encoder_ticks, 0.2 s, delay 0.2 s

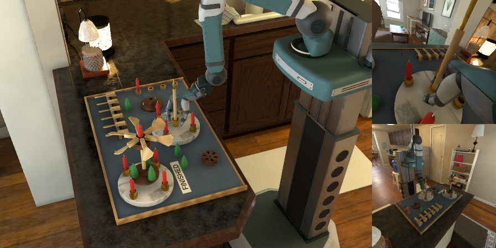R joints 24 58 128 -50 39, 492 -157 977, 35 25 -90, 59 -81 0, 21, tips 15 22 125, 16 72 126, 6 43 74. Torso joints 885. Base. Camera 955 994 2008, -31 -70 -65, -91 41 -1
2323,2712,3500,1479,2486,21,15,22,125,16,72,126,6,43,74,885,0,0,2048

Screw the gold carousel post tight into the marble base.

2328,2694,3496,1529,2407,11,15,28,125,16,66,126,6,44,74,885,0,0,2048
